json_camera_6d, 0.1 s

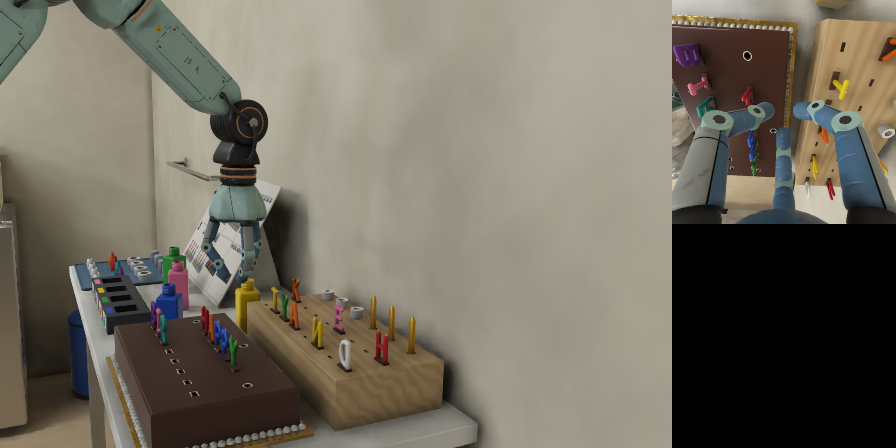R -167 80 1090, -4 98 17, 100 4 -2, 26, tips 0 -21 147, 18 10 146, -19 10 147. Base. Camera 433, 2 -98 -17
{"arm": {"position": [-0.167, 0.080, 1.090], "rotation": [0.026, -0.171, 0.985, 0.999, 0.041, -0.020], "gripper": 0.026, "thumb": [0.000, -0.021, 0.147], "index": [0.018, 0.010, 0.146], "middle": [-0.019, 0.010, 0.147]}, "base": [0.000, 0.000, 0.000]}

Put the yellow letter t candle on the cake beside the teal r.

{"arm": {"position": [-0.143, 0.080, 1.112], "rotation": [-0.427, -0.170, 0.888, 0.904, -0.048, 0.426], "gripper": 0.026, "thumb": [0.000, -0.021, 0.147], "index": [0.018, 0.010, 0.146], "middle": [-0.019, 0.011, 0.147]}, "base": [0.000, 0.000, 0.000]}
